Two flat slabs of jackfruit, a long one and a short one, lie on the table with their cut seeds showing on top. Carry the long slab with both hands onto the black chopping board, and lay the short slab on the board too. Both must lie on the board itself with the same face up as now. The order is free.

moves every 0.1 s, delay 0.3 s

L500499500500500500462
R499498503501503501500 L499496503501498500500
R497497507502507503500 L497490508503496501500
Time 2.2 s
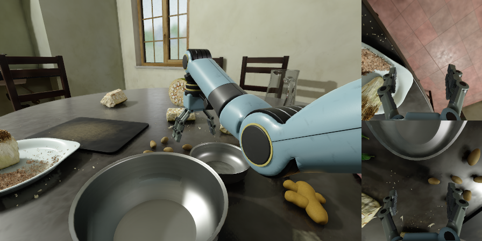C519 R511561378500600499406500467104e536530307 L353561314500600500406500466104e393528249

R494495515504515507500 L494480516507492501500
R491493524505523510500 L491470525511487502500
R488490531505530514500 L489461534514483501500
R487487537505535518500 L490455542517479500500
R487484539504538520500 L494452548519476497500
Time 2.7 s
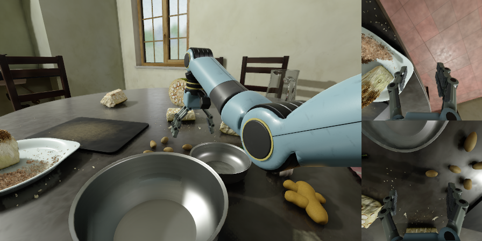C519 R508559385492600505401493488104e537527310 L350553320498600509411502455066e392524252

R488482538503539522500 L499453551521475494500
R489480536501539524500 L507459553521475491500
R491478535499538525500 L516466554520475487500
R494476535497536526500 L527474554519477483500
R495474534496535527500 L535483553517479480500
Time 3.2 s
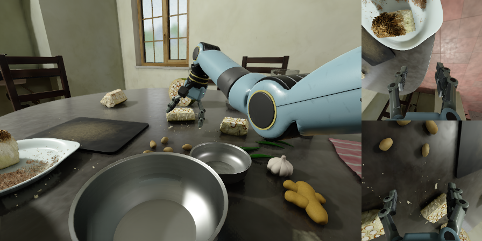C519 R502552403469593522419462545104e540520315 L347532343494593537435524428066e391511260

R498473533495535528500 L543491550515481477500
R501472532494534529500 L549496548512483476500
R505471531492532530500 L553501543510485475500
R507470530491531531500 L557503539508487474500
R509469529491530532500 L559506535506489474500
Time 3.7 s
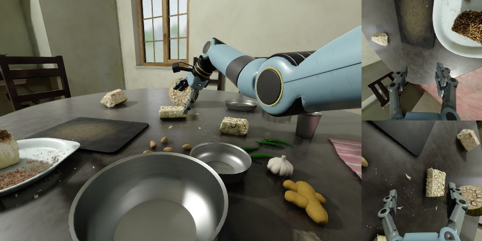C519 R499540421450575542488445583104e545512319 L365522371504578562481562424066e399503269

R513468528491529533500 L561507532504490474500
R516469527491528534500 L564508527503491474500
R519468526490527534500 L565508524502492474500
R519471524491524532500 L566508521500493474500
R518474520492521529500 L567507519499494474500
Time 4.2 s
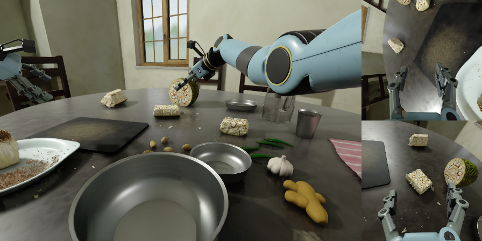C519 R504522438442550564565481574104e550503323 L399524392525563574534566433066e414503277

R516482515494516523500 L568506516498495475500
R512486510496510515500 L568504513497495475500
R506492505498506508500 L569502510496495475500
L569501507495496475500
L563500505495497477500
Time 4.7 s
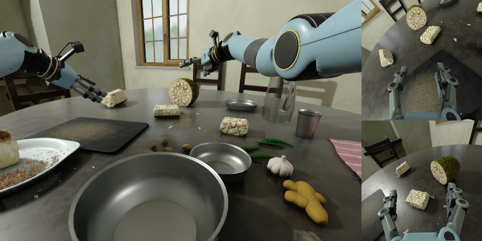C519 R513510448446534577584527547104e552497325 L434527403542549576567540437066e428505281

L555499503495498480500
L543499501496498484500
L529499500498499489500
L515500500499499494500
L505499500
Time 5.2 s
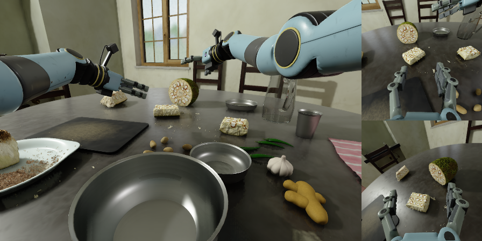C519 R513510448447533578584529545104e552498324 L466527406555536576580505440066e441505283

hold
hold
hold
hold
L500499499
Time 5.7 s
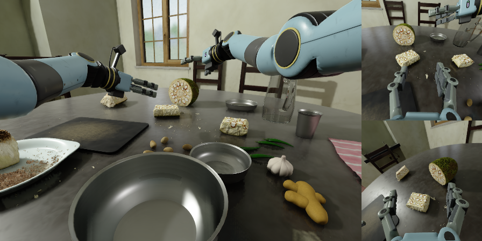C519 R513510448447533578584529545104e552498324 L470528406556534576581500441066e443506283

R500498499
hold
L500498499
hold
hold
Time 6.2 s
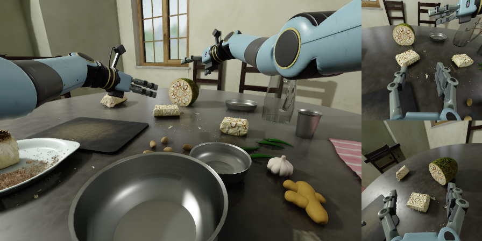C519 R513510448447533578584529545104e552498324 L470528406556534576581500441066e443506283

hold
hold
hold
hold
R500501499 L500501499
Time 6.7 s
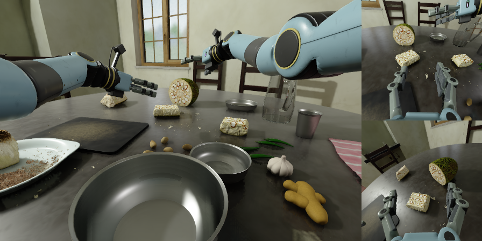C519 R513510448447533578584529545104e552498324 L470527406556534576581500441066e443506283

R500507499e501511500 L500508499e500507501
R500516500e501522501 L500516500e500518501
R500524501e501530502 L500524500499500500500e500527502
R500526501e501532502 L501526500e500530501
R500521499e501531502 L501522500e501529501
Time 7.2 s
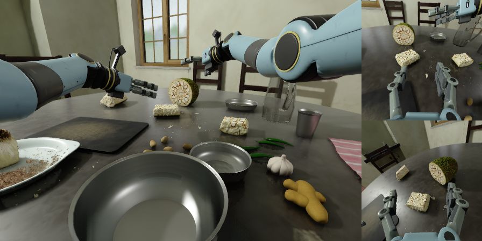C519 R513513448447533578584529545104e552502325 L470530406556534576580500441066e443509283

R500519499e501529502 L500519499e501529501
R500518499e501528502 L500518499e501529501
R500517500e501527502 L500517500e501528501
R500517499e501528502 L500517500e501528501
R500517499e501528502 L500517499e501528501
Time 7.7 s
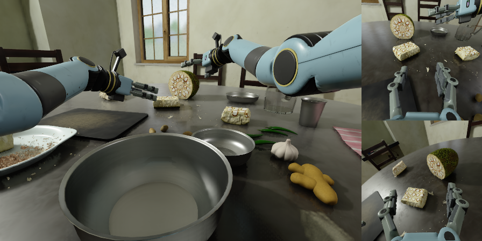C519 R512511446447533578584529546104e553501323 L469528403555535576581499441066e444508280

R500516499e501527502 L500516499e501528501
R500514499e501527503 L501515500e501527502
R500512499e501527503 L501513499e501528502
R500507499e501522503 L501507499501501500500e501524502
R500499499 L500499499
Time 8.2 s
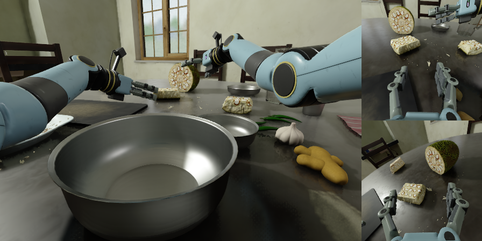C520 R516511446448533579585529544104e554510323 L472529404557535575580499440066e445517282

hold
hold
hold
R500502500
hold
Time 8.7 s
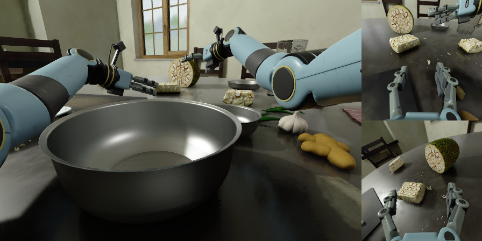C519 R515503446447533578585529545104e555506325 L472521404557534575580500440066e446514282

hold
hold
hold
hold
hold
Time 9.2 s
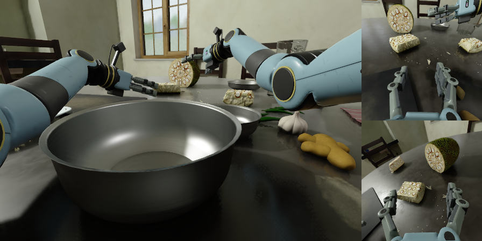C519 R515504446447533578585529545104e555507325 L472522404556534575580500440066e446514282

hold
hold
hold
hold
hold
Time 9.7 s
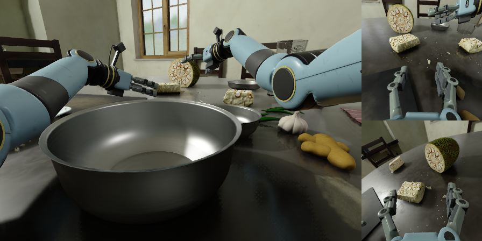C519 R515504446447533578585529545104e555507325 L472522404556534575580500440066e446514282

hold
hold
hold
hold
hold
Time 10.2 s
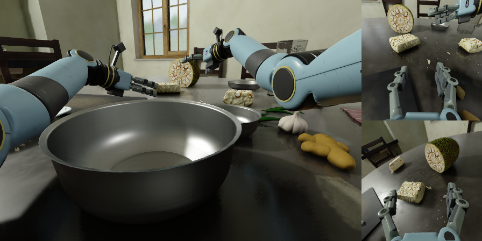C519 R515504446447533578585529545104e555507325 L472522404556534575580500440066e446514282

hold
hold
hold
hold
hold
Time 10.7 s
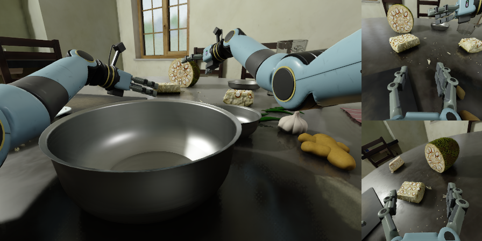C519 R515504446447533578585529545104e555507325 L472522404556534575580500440066e446514282

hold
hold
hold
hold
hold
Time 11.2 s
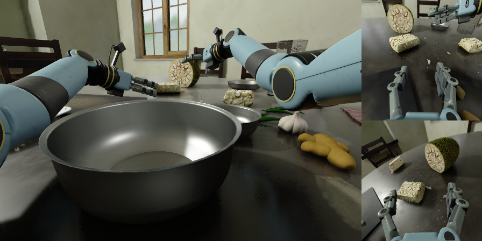C519 R515504446447533578585529545104e555507325 L472522404557534575580500440066e446514282

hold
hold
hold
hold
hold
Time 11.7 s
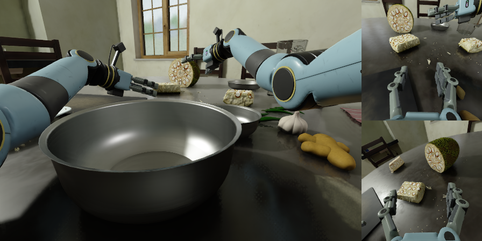C519 R515504446447533578585529545104e555507325 L472522404556534575580500440066e446514282

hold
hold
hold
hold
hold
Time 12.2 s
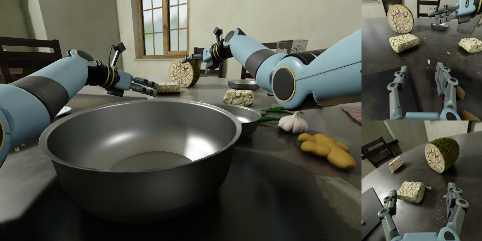C519 R515504446447533578585529545104e555507325 L472522404557534575580500440066e446514282

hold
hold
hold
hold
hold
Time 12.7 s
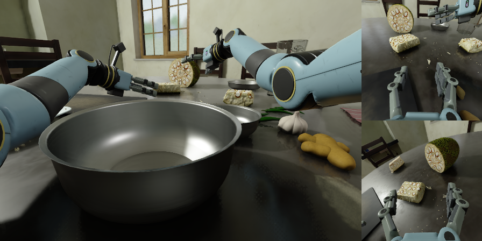C519 R515504446447533578585529545104e555507325 L472522404557534575580500440066e446514282

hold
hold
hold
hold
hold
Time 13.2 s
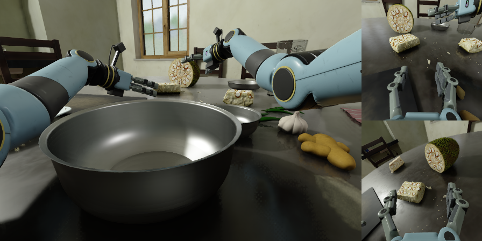C519 R515504446447533578585529545104e555507325 L472522404556534575580500440066e446514282

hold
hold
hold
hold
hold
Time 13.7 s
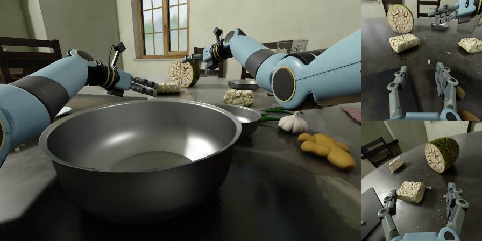C519 R515504446447533578585529545104e555507325 L472522404556534575580500440066e446514282

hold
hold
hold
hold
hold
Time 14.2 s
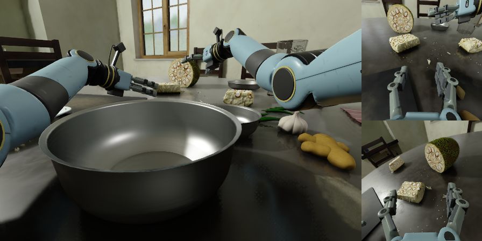C519 R515504446447533578585529545104e555507325 L472522404557534575580500440066e446514282

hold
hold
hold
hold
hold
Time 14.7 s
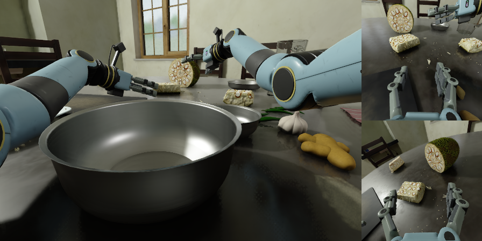C519 R515504446447533578585529545104e555507325 L472522404556534575580500440066e446514282

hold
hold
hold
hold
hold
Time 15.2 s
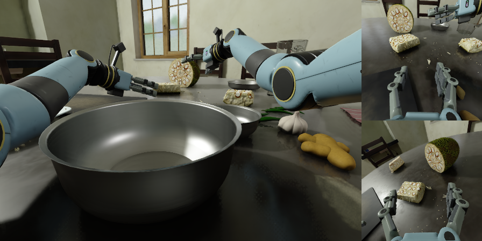C519 R515504446447533578585529545104e555507325 L472522404557534575580500440066e446514282

hold
hold
hold
hold
hold
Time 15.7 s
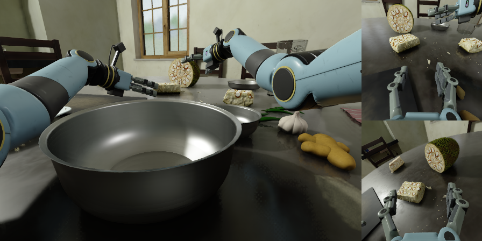C519 R515504446447533578585529545104e555507325 L472522404556534575580500440066e446514282

hold
hold
hold
hold
hold
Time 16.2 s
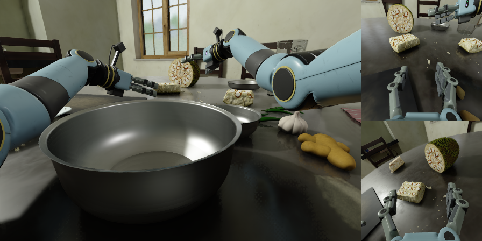C519 R515504446447533578585529545104e555507325 L472522404557534575580500440066e446514282

hold
hold
hold
hold
hold
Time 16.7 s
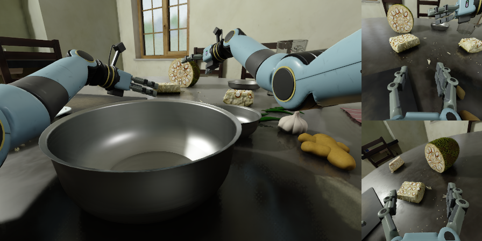C519 R515504446447533578585529545104e555507325 L472522404557534575580500440066e446514282

hold
hold
hold
hold
hold
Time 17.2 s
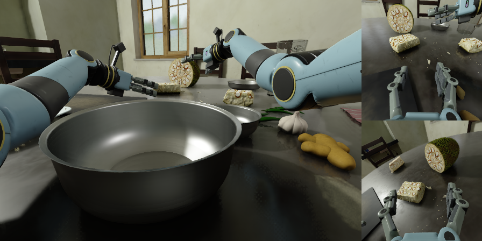C519 R515504446447533578585529545104e555507325 L472522404557534575580500440066e446514282

hold
hold
hold
hold
hold
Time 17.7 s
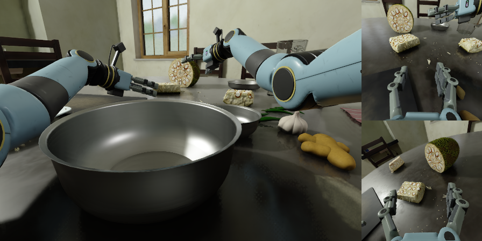C519 R515504446447533578585529545104e555507325 L472522404557534575580500440066e446514282

hold
hold
hold
hold
hold
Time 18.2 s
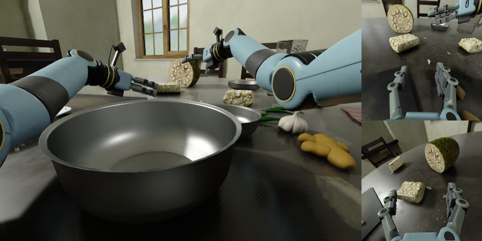C519 R515504446447533578585529545104e555507325 L472522404557534575580500440066e446514282

hold
hold
hold
hold
hold
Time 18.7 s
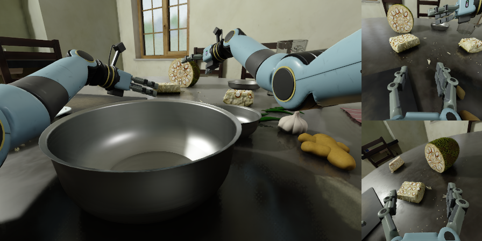C519 R515504446447533578585529545104e555507325 L472522404556534575580500440066e446514282

hold
hold
hold
hold
hold
